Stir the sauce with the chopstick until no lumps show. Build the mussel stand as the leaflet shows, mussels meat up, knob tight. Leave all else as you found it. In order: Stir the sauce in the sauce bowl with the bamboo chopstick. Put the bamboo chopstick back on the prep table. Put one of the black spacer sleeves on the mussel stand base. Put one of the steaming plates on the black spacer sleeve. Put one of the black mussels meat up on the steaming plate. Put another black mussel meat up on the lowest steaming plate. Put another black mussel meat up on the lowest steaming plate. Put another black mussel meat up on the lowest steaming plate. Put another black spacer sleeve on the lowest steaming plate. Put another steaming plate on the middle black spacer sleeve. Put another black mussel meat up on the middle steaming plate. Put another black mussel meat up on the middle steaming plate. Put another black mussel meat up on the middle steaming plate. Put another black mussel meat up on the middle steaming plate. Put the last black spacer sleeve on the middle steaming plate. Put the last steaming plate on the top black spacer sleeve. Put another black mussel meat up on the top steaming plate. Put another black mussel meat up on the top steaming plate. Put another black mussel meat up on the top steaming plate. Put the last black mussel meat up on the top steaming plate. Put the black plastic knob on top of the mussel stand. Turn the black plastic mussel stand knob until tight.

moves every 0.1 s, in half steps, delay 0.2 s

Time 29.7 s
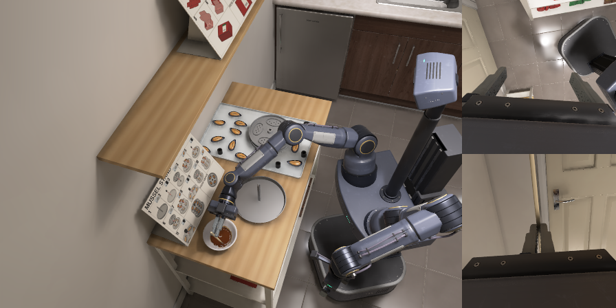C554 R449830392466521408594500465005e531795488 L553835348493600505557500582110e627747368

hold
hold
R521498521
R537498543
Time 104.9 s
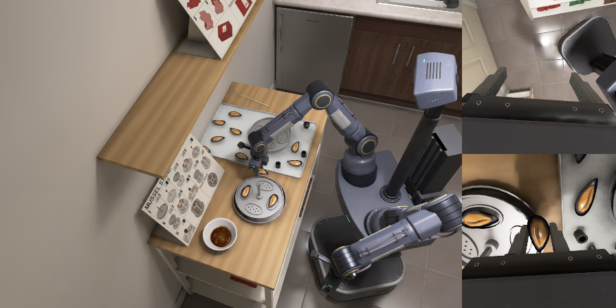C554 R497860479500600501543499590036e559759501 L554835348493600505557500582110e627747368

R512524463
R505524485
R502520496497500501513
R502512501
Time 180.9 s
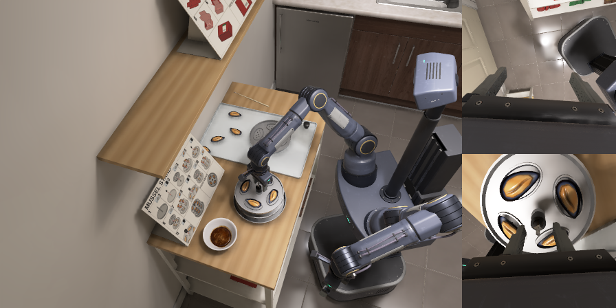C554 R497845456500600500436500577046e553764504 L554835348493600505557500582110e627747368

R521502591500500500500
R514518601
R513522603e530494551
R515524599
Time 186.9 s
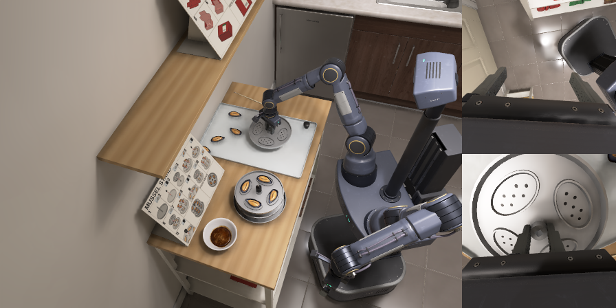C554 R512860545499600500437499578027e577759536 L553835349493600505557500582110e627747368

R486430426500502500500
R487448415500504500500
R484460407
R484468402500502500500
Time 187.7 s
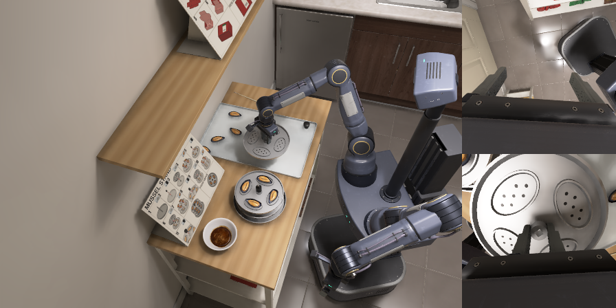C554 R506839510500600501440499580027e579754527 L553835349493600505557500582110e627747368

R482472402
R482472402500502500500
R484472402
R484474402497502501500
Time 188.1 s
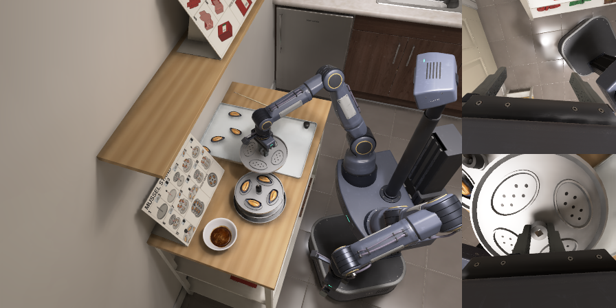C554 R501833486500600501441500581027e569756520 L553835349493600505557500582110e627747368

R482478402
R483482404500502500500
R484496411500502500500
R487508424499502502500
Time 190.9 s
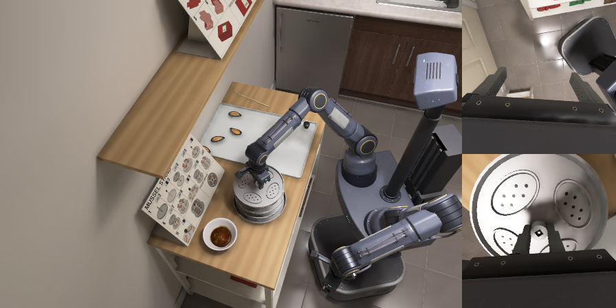C554 R494842453500600500444500583027e553764503 L553835348493600505557500582110e627747368

hold
hold
hold
R501498503
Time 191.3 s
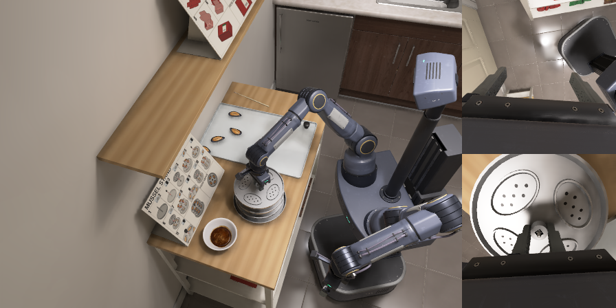C554 R495844453500600500444500583035e553764503 L554835348493600505557500582110e627747368

hold
hold
hold
R502486501
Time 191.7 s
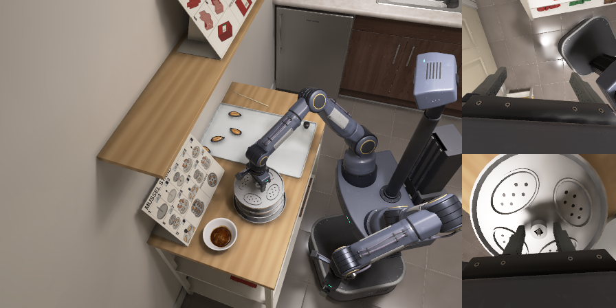C554 R495843454500600500444500583048e553764503 L554835348493600505557500582110e627747368

R500470504
R489454521499502502500
R476450544497506505500
R461468570494510508500
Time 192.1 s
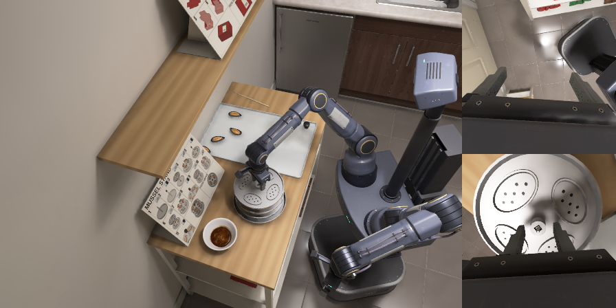C554 R494839454500600500444500583048e553763503 L554835348493600505557500582110e627747368

R452492588492514512500
R444508597494514513500e502510546
R446514594495512511500e495516542
R445518596496510509500
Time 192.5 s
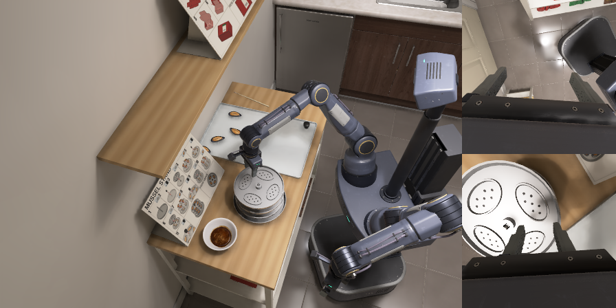C554 R483835473492600496452500588048e556763512 L554835348493600505557500582110e627747368

R449518593496510509500
R447520597496510512500
R450518596496510512500
R450518596497510510500
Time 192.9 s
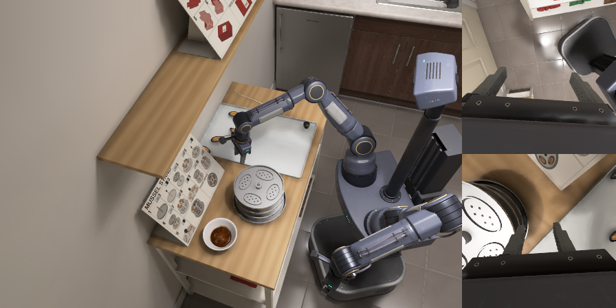C554 R471839493484599493459500591048e554767520 L554835348493600505557500582110e627747368

R451518594497510510503
R449522597496512512500
R449520597496512512504
R450522596496510512500
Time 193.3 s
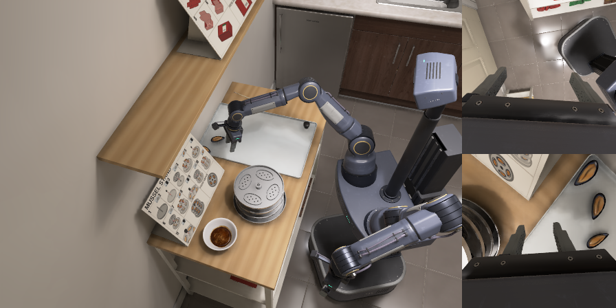C554 R461843512478597492465500594048e552772525 L554835349493600505557500582110e627747368

R451526594496512512500
R451534589496512512500
R452544583498512513500
R457558568498512513500
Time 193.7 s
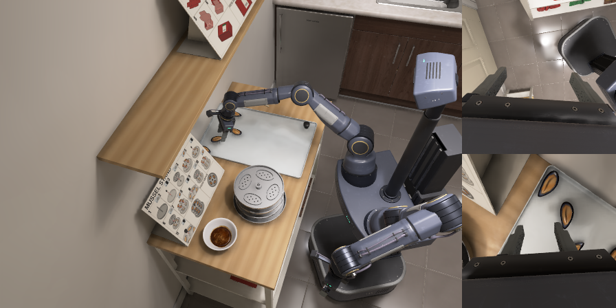C554 R448850535468594491475501597052e545786532 L554835349493600505557500582110e627747368

R463562551499510511500
R478548527499506506500
R487534512500504504500
R495514502
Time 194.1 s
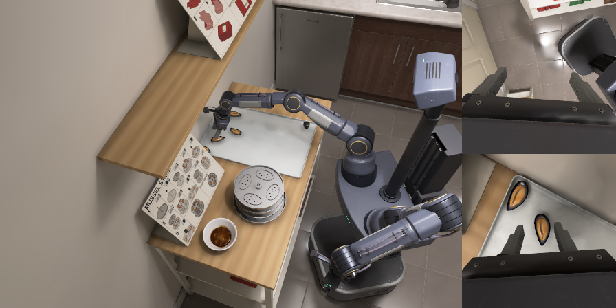C554 R441861546462592492481500598052e540797534 L553835349493600505557500582110e627747368

R501504498
hold
hold
hold
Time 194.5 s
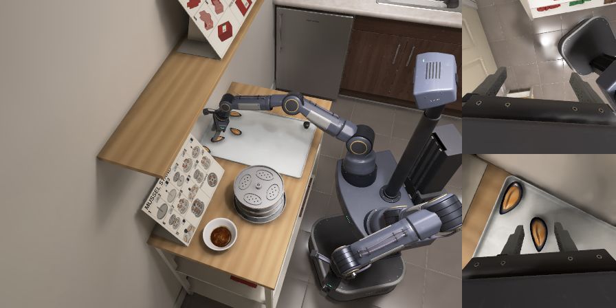C554 R439865547460592493482500598052e539801534 L554835349493600505557500582110e627747368

hold
hold
R502496496
hold
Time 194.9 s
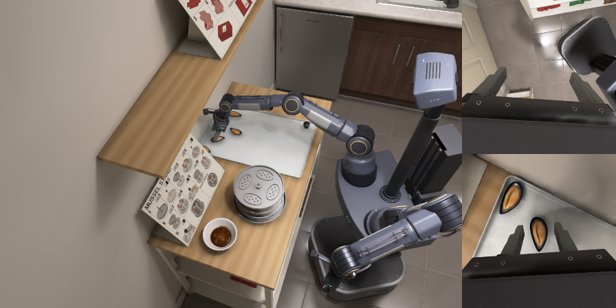C554 R439865547460592493482500598052e539801534 L554835349493600505557500582110e627747368

R504498497
hold
hold
R503508499
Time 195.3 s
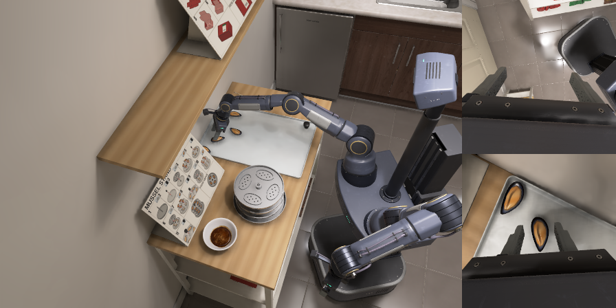C554 R440865546460592493482500598052e539800534 L554835349493600505557500582110e627747368

R503518499
R504530500
R504534500499502502500
R503532499
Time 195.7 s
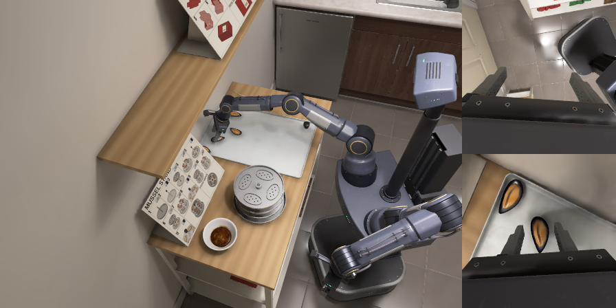C554 R440869546460592493482500598052e539801535 L554835349493600505557500582110e627747368

R502522501500500500500
R502512501
R503502499
hold
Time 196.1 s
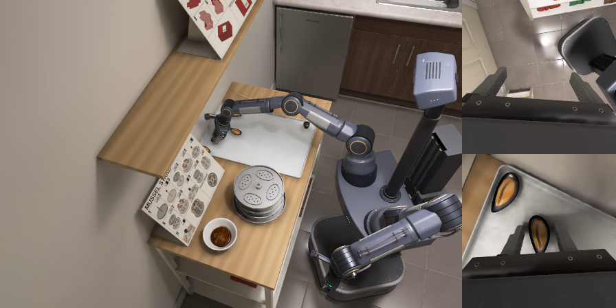C554 R440874547460591493483500598052e538804535 L553835349493600505557500582110e627747368

R503496499500500500481
hold
hold
hold
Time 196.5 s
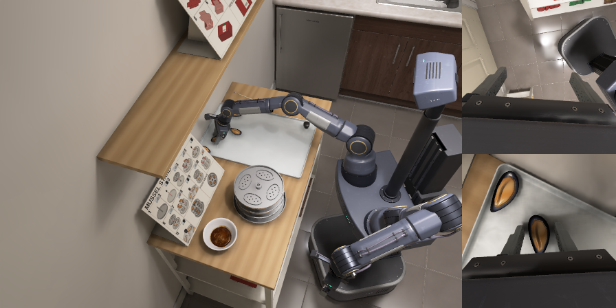C554 R440874547460591493483500598052e538803535 L554835349493600505557500582110e627747368

hold
hold
hold
R503492499500500500496
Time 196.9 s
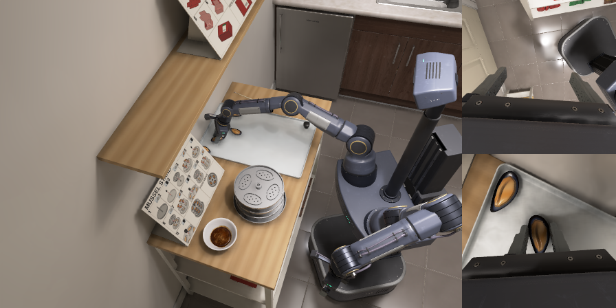C554 R440874546460591493483500598036e538803535 L554835349493600505557500582110e627747368

R503484499
R503472499
R503464499
R503468499
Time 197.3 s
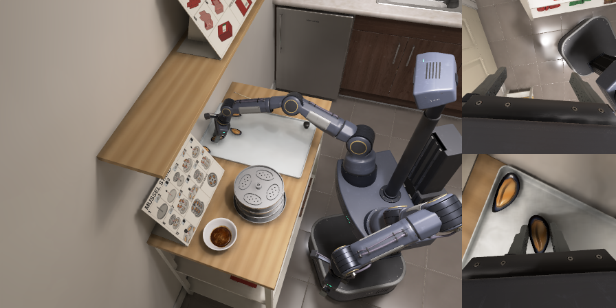C554 R440872546460591493483500598036e539803535 L553835349493600505557500582110e627747368

R500480500
R500490500
hold
hold
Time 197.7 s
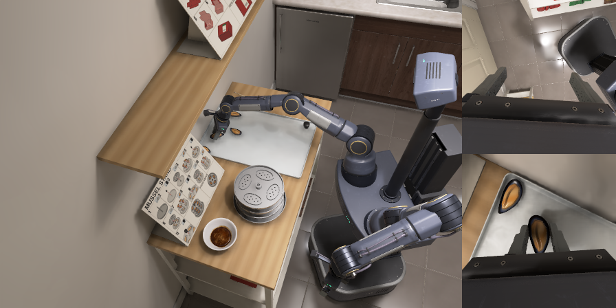C554 R440867547460592493483500598036e539801535 L554835349493600505557500582110e627747368

R506488492502498501500
R509478482502496501500
R517468462500490500500e515468505
R522464442500484500500
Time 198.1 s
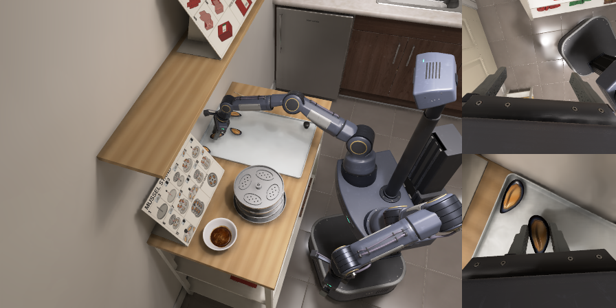C554 R440865545460591493481500598036e540798534 L553835349493600505557500582110e627747368

R529460425500476500500
R534460410500470500500
R537460404498470499500
R537460404498472499500
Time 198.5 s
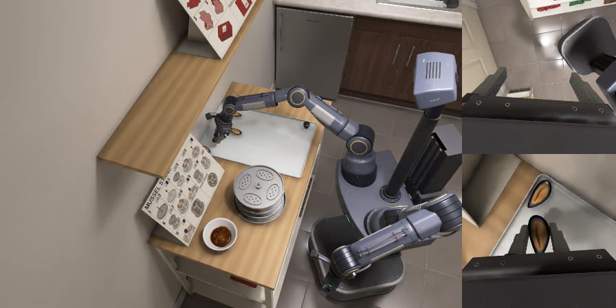C554 R445858532461591487468499595036e544790535 L554835349493600505557500582110e627747368

R538460403500474500500
R538464407500476500500
R538462407500474500500
R538462407500474500500
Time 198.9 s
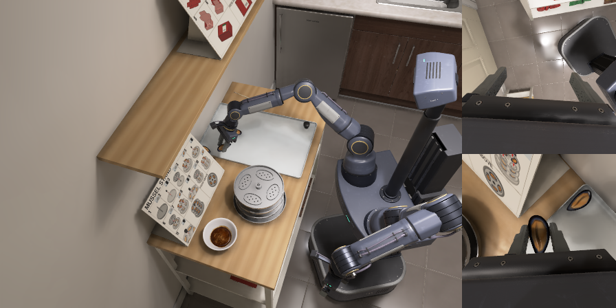C554 R454849509465591479447500585036e550778531 L554835349493600505557500582110e627747368

R539462405498474499500
R538464407498474499500
R537462409500474500500
R539464410500474500500
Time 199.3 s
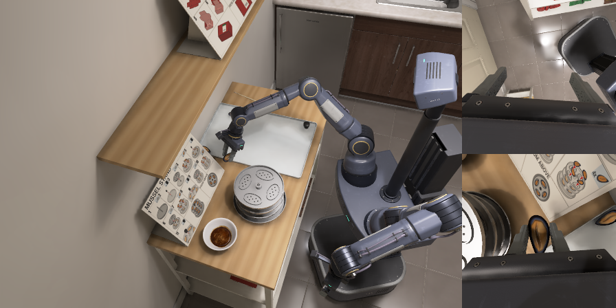C554 R461841488470591472432500573036e553772527 L554835349493600505557500582110e627747368

R541470409500470500500
R544478408500468500500
R548494417500472500500e495500488
R547510432498478499500e496502494
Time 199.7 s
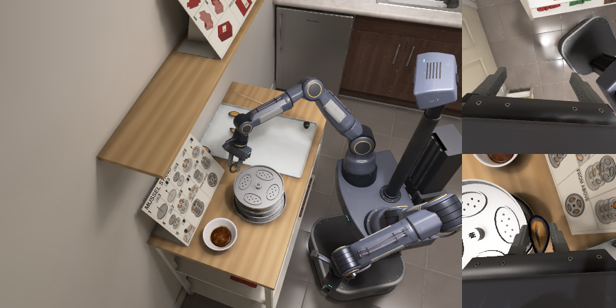C554 R470835468477591467417500556036e553769522 L554835349493600505557500582110e627747368

R537522458498484499500
R523526480500490500500
R513526493
R504522500500498500513
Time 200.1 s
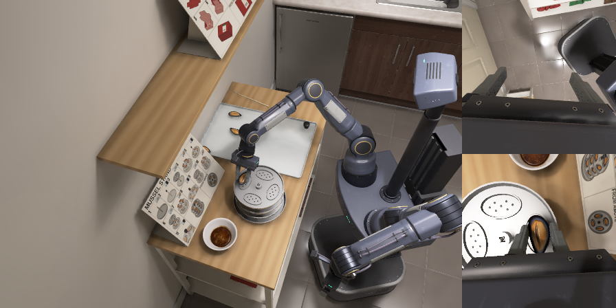C554 R477838458481591464411500546036e553769521 L554835348493600505557500582110e627747368

R501512503500500500500
R501502503
hold
hold
